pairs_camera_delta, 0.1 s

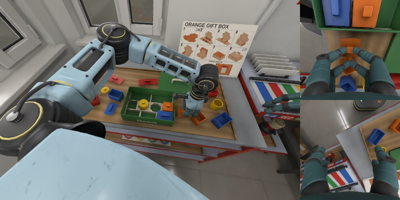R 481 53 378, 0 56 83, -84 -44 30, 112, tips 19 -66 131, 19 66 131, -19 66 131, -19 -66 131. L 181 55 537, 0 56 83, 11 -82 56, 10, tips 18 13 130, 19 -14 131, -19 -5 128, -19 6 128. Base. Head 33 56. Camera 551, 0 -56 -83

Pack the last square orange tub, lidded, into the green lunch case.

R: position x=+0 y=+0 z=+0 rotation rx=-0.1 ry=+0.0 rz=+0.0 | L: position x=+44 y=-23 z=-10 rotation rx=-0.1 ry=-10.4 rz=-15.3 grip=-10 thumb thumb_x=+0 thumb_y=-14 thumb_z=-6 index index_x=+0 index_y=+22 index_z=-10 middle middle_x=+0 middle_y=+13 middle_z=-7 ring ring_x=+0 ring_y=-12 ring_z=-7 | base forward=+0 left=+0 turn_left=+0.0 | head pan=-0.1 tilt=+0.0
